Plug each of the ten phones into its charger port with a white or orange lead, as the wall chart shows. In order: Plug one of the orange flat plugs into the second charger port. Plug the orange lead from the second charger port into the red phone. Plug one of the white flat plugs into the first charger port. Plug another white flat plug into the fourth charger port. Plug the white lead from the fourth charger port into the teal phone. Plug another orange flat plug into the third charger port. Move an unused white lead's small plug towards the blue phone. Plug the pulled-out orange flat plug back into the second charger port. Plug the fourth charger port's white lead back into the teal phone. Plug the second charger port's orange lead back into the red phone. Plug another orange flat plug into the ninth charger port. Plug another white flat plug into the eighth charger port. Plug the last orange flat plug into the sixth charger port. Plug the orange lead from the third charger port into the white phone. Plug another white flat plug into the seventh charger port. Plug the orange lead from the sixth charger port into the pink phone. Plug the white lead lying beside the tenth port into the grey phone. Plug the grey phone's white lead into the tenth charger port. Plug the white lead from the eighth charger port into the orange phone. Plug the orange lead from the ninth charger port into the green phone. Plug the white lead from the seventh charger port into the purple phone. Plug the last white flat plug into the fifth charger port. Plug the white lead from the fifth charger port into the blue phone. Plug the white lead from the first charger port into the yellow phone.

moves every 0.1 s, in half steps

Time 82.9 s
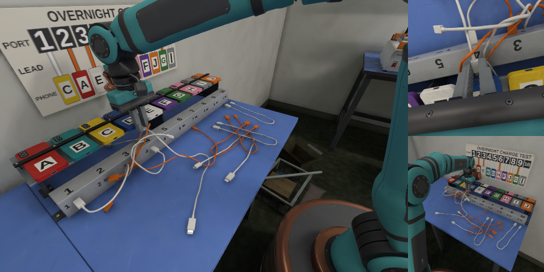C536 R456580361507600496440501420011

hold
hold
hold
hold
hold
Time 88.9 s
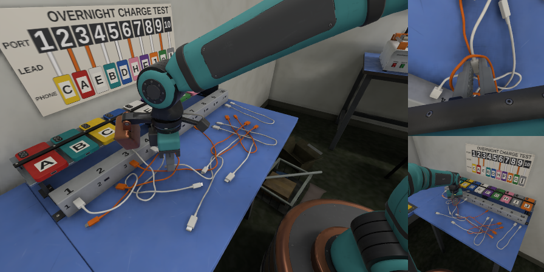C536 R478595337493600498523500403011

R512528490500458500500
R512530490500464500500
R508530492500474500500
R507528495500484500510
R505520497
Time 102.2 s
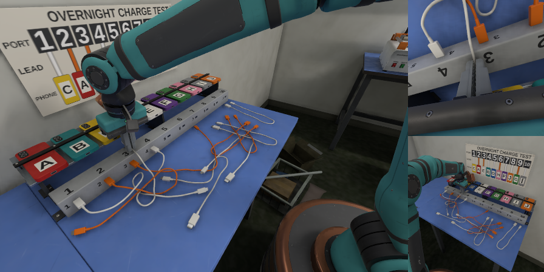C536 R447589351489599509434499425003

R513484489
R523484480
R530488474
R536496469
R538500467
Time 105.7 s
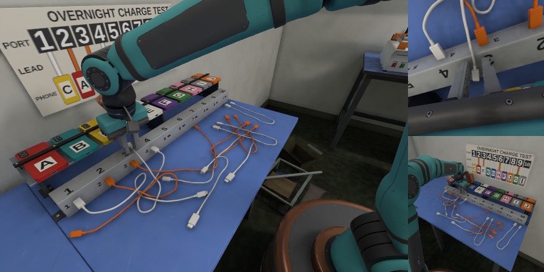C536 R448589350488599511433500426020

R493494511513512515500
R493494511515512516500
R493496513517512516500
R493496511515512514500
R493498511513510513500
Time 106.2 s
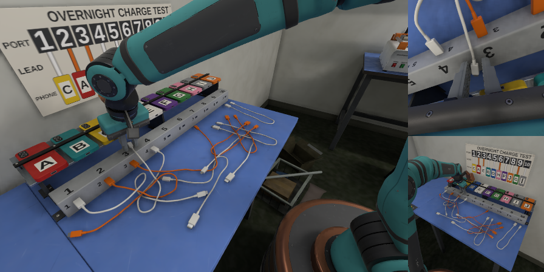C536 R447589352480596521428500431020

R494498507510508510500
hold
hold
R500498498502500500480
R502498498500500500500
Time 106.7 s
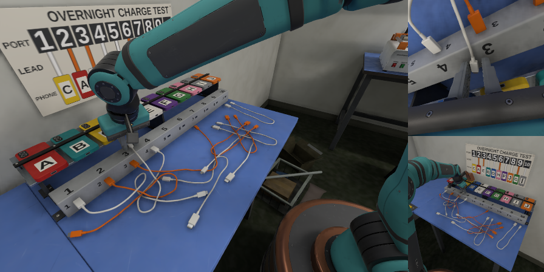C536 R446589353477594525425500433014

hold
hold
hold
hold
hold
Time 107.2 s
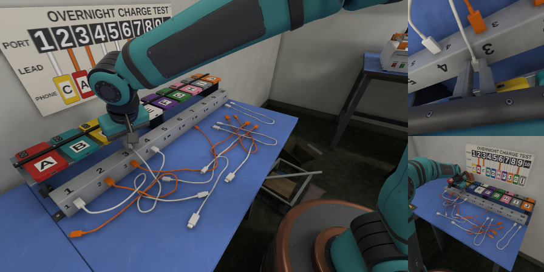C536 R446589353477594525425500433011

hold
R502498500
R502500500
hold
hold
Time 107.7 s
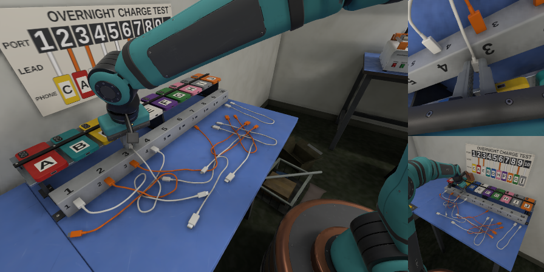C536 R446589353477594525425500433011

R514488493
R524472483
R531448478
R527428471
R502422447498490498500
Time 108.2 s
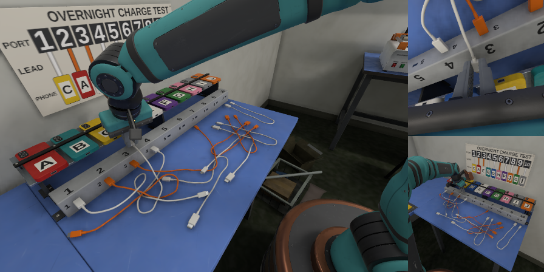C536 R449583351477594525425500433011

R473430418497480495500
R447452390495470495500
R433478377495466495500
R437504396495470495500
R447520427495478497500
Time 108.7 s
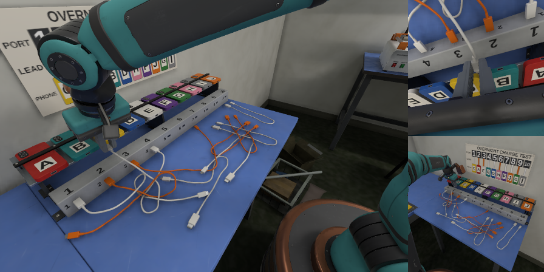C536 R441575333476595520437501422011

R456522466
R464516494
R474508506
R486502507500498500500
R495500503
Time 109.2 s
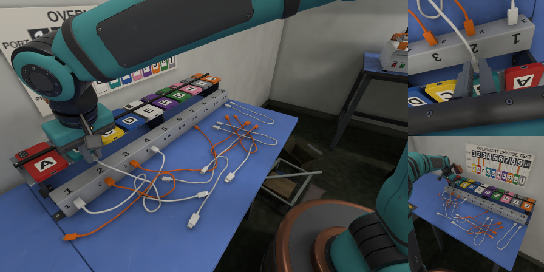C536 R434578329476596517442500419011

hold
hold
R500498500
R497498503502500498500
R495496505503500495500
R492498507
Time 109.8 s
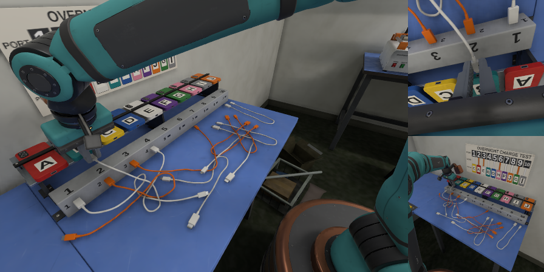C536 R433579330477596517442501419011

R492498508
R490496508
R490496510
R490496510
R488498510
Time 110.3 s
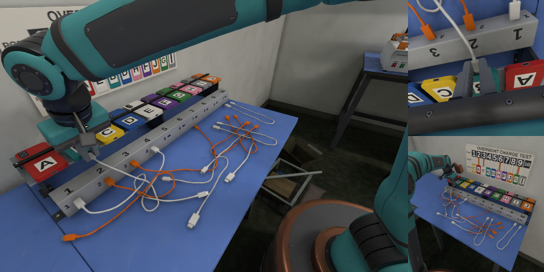C536 R432579331480596518442503419011

R488498510
hold
hold
hold
R497498503502500502510
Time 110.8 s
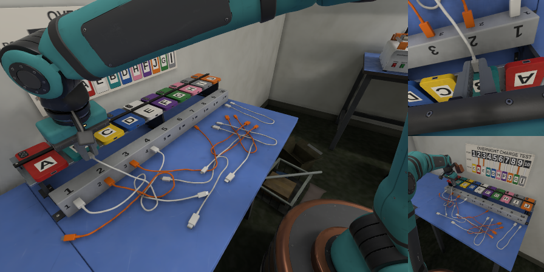C536 R431579332480596518442503419011

R498498502502500502505
R502498500
R507494497
R507482497
R504466491500498500506
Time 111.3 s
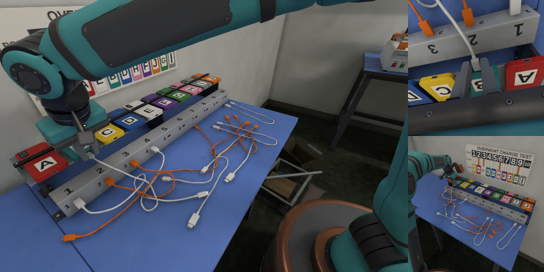C536 R431578332479596518442503419016

R502464466499484496500
R503474433501468488500
R502508398502450482500
R504540372503436476500
R502564361506428473500
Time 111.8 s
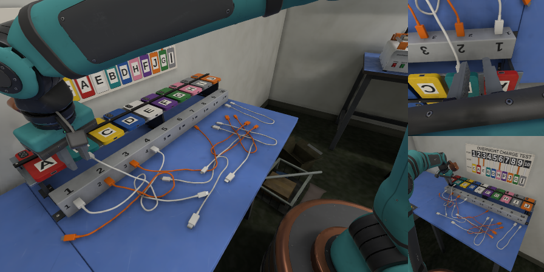C536 R431576320483597515460507409022

R503576359508426473500
R502576373510432475500
R504570392509442479500
R504558425507458485500
R504546454504474491500
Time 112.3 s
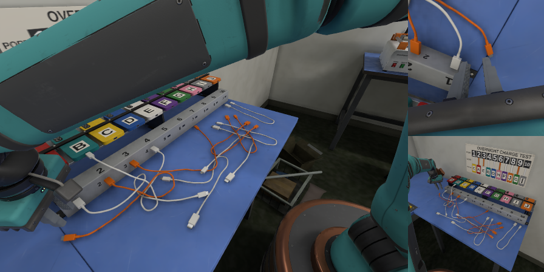C536 R431590297492598516503516401022

R503528478
hold
hold
hold
hold
R502510500
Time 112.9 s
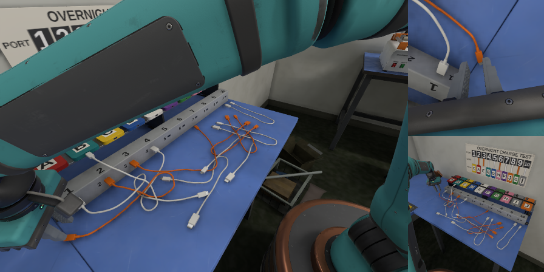C536 R431594294493598516509517402022

R500522500502500500500
R500534500
R500540500
R500536500
R500530502
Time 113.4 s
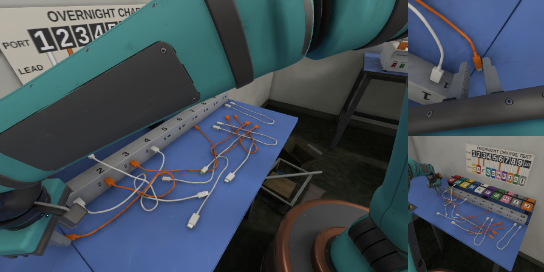C536 R431600294493598517509518402022

R500520502
hold
hold
R502500500500500500478
hold
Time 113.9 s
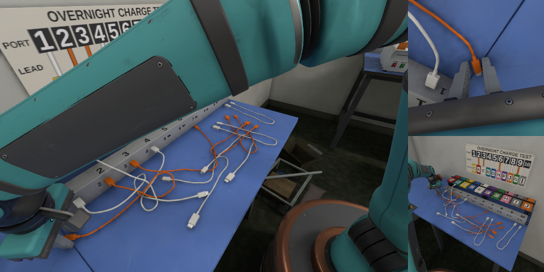C536 R431603294493598517509518402013

R502498500
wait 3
R502480500
R502460502500502500500
R499430512496514501500
R496408528491532502500
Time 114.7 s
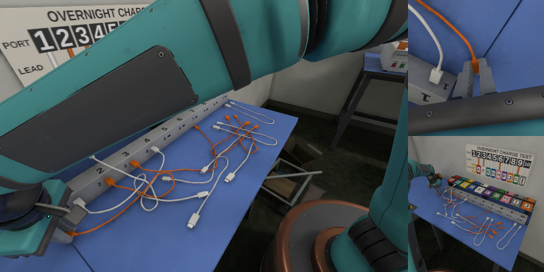C536 R431599294493598517508518402011

R491398551485558503500
R487398569481580504500
R485406579478590507500
R483420578480588508500
R481448566484570509500
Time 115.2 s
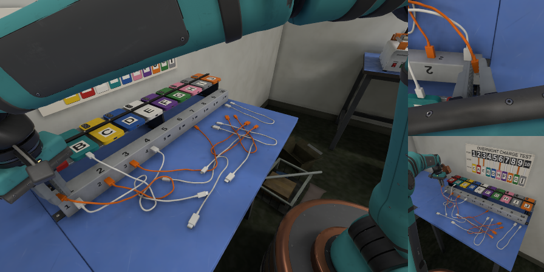C536 R428581306496600507462505408011

R478476552490550506500
R475498538
R473504531
hold
R489500512
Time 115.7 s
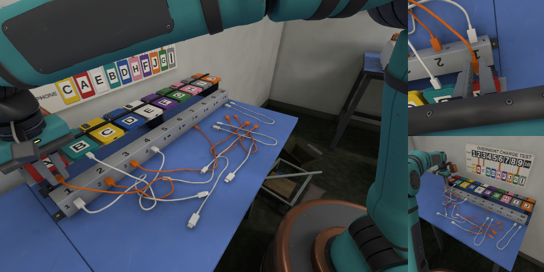C536 R423579314495600504443500418011

hold
hold
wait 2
R500498500
R496496501500502502500
R491496504
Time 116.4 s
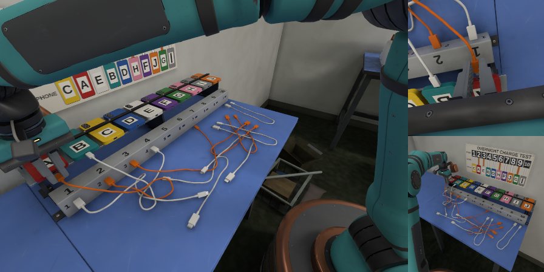C536 R422579314495600504443500418011

R490496506
R490498508
R490498508
R488498510
R488498510
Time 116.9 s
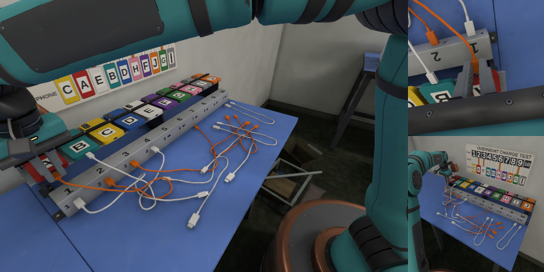C536 R421579315495600504442500419011

R487500511
hold
hold
hold
R495500503500500502510
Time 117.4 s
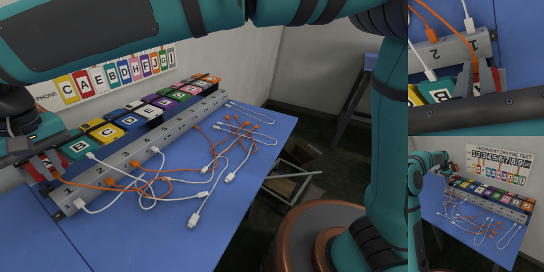C536 R420579316495600504442500419011

R498498502502500502505
R500498500
R500494498
R502480500
R509464506500502502514
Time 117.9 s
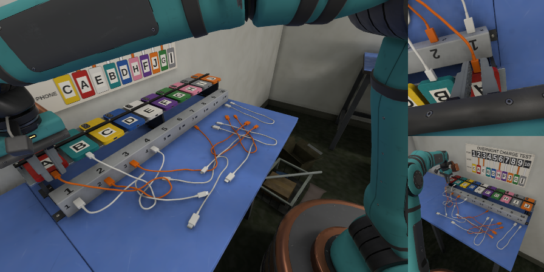C536 R420578316495600504442500419016

R534456530502508502500
R565464556502514502500
R596484585502520502500
R616502604502522502500
R626516616502526502500
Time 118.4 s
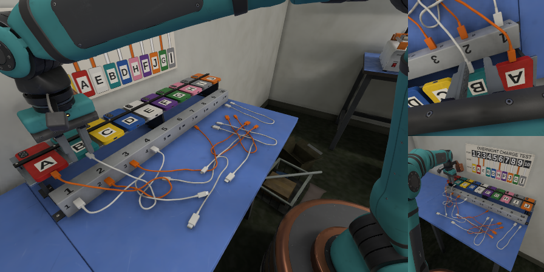C536 R433574329494600505434499425025

R631520619503526503500
R633522620503528503500
R635522620503528503500
R637522623504528501500
R637522623504528501500
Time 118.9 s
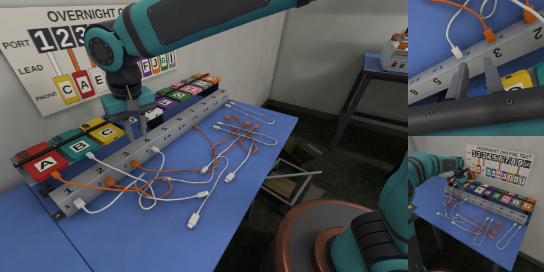C536 R458579352493599507422499438025

R637524623504526501500
R635524620504528501500
R635524620504528501500
R635522620504528501500
R635524622504528501500
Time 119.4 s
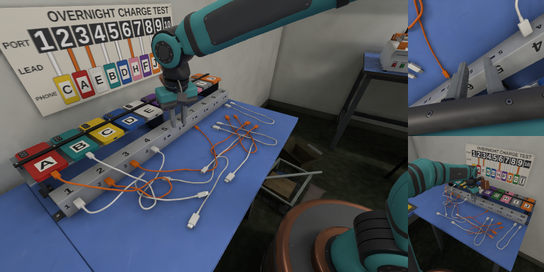C536 R483584375493599510412499453025

R637522623506528501500
R635522622506528499500
R637522621506526499500
R635522620504526499500
R633522620504526499500
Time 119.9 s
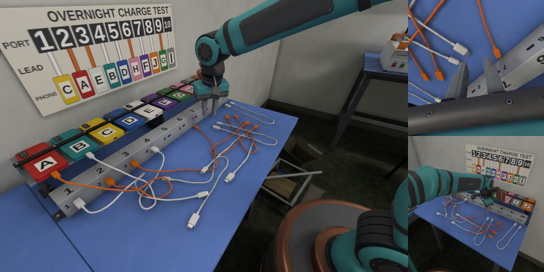C536 R508588398495599513405499469025

R623522609504526499500
R606522595504522499500
R579526569504516499500
R551526546
R527520525
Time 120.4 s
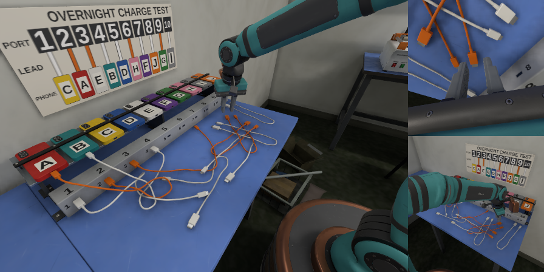C536 R525593413496599515402499481025

hold
hold
hold
R502498498500502500500
hold
hold
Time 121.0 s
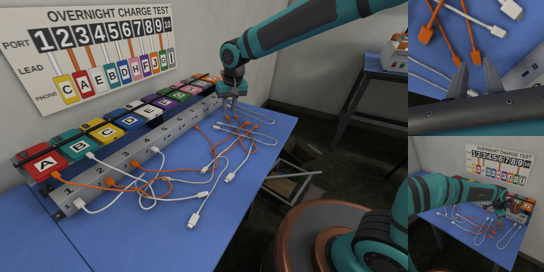C536 R526595414497599516402500482025

R500510500498502500500
R500522502496504499500
R499534504494506499500
R501540506494506499500
R501536504
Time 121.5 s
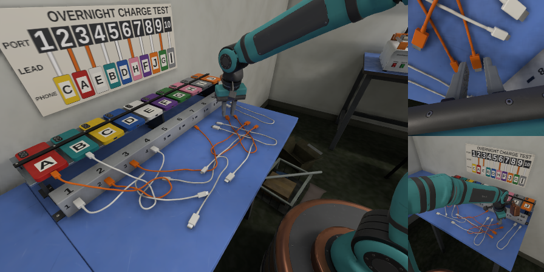C536 R526600415498599513401500485025

R502532502
R502520500
hold
hold
R502498500500500500475
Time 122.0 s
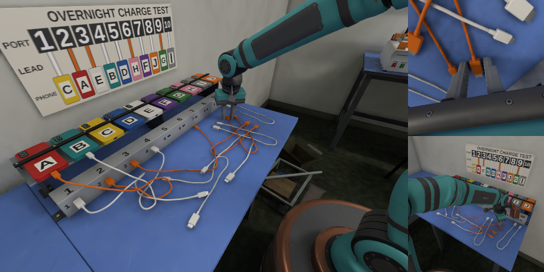C536 R526603415498599512401500485025

hold
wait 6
R500496498
hold
hold
R500478498
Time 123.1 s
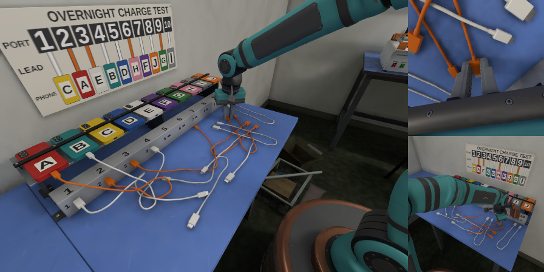C536 R526603415498599512401500485015

R500460500500498500500
R502440511500480500500
R503436525500458500500
R503448544500428500500
R502466556500410500500
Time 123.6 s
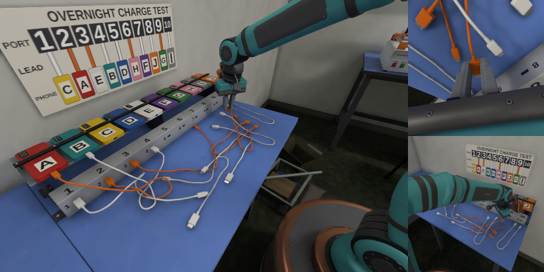C536 R526594419496599511407500463015

R501482560502402502500
R501494560502404502500
R497504551502422502500
R491516541502444500500
R483520531
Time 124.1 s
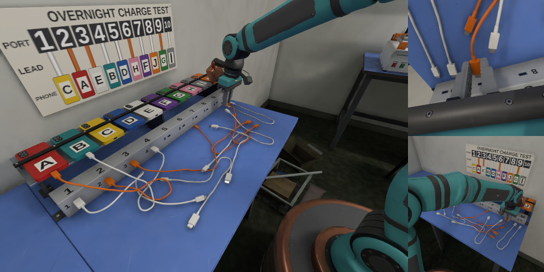C536 R525594430490599508438500421015

R476514525
R482506518
R488502510500498500500
hold
hold
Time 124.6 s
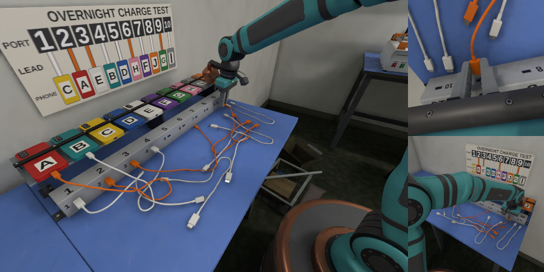C536 R522596433490599508442500419015

hold
hold
hold
R500496502
R495496503500498500500
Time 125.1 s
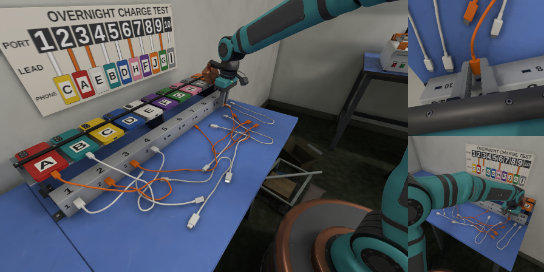C536 R521596433490599508442500419015

R492496507
R490496508
R490498508
R488498508
R488498508
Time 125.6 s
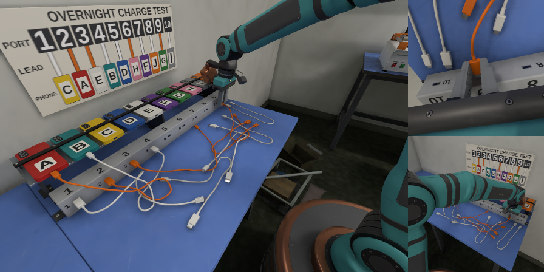C536 R520596434490599507442500418015

R486498509
R488498510
hold
R493498505
hold
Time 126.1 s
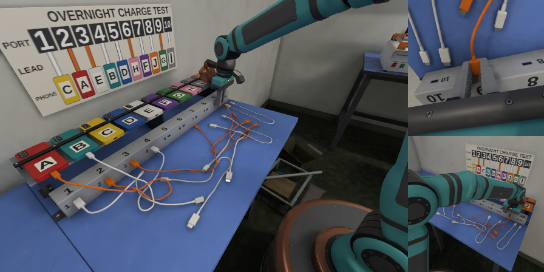C536 R519596435491599506442500418015

hold
hold
R498498502503500503510
hold
R500498498
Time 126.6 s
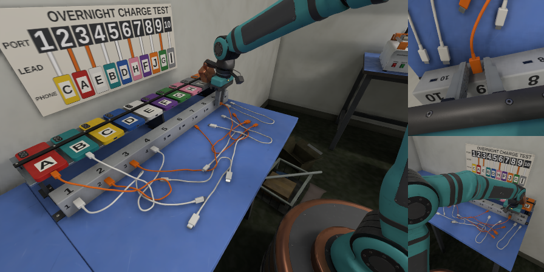C536 R518596436490599507442500418025

R507492495
R508474492
R503460486
R494456454502494502500
R484462415503490507500
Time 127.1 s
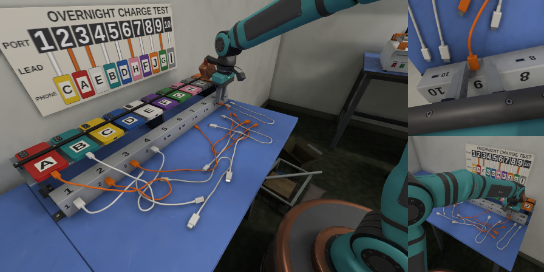C536 R518591432489599508443500418025

R477478372506484510500
R473492346508480512500
R473506344506480511500
R476514359504482511500
R483520394502486509500
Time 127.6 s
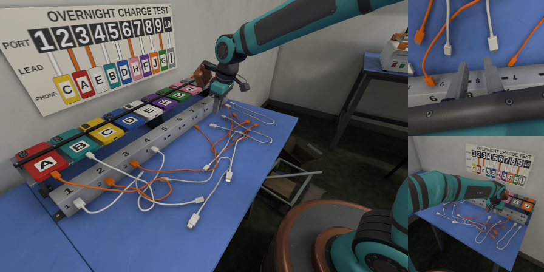C536 R513591406482598510453501412025

R489524430
R494520462
R498512481500498502500
hold
hold
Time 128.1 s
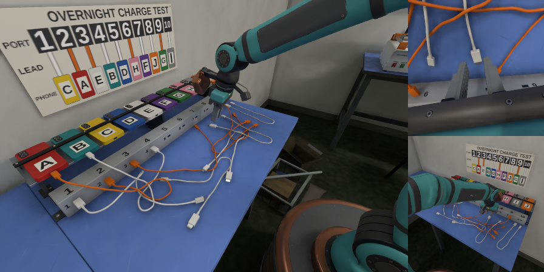C536 R512594399480597510456500410025

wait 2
R500510500499500496500
R498522500496500491500
R498536502494500490500
R496542501494500490500
R498538502
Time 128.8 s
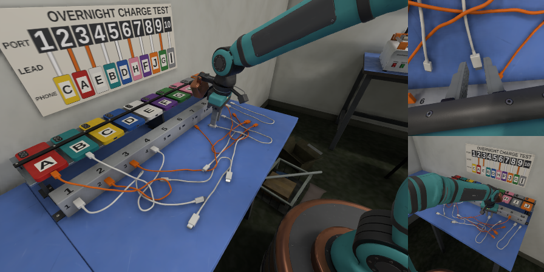C536 R511599400484598508456500410025

R498532502
hold
R500510500
R500502498
R500498498502500500475
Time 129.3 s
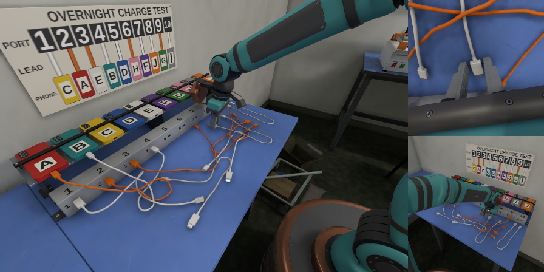C536 R511603400485599507456500410025

R500498498
hold
R502498498500500500500
hold
hold
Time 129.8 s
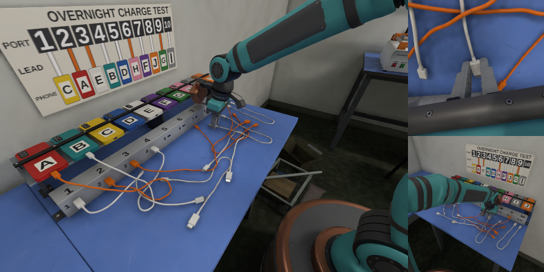C536 R511603400485599507456500410015

R502482502
R504468509500504500500
R513456536502512502500
R521456562503522505500
R519464580505526507500
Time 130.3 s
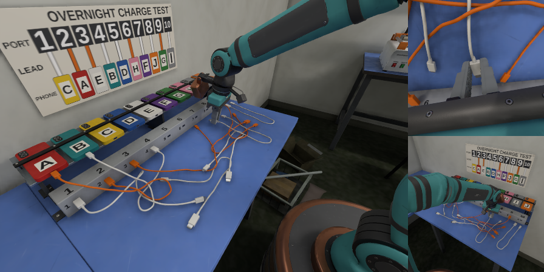C536 R512599404485598508452500412015

R512474583505526507500
R498486565
R488494546503510503500
R486498526
hold
